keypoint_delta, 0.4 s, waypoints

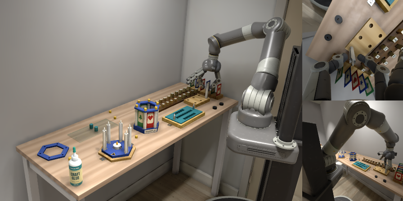R 385 681 1813, -6 100 1, -99 -6 12, 27, tips 0 -26 176, 30 124 157, 0 24 178, -30 125 157. Base. Camera 788, 2 40 91, 100 -4 0

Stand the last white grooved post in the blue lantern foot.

R500499500489499502511501499t500505500i500499501m500495500r500500500 B500500500
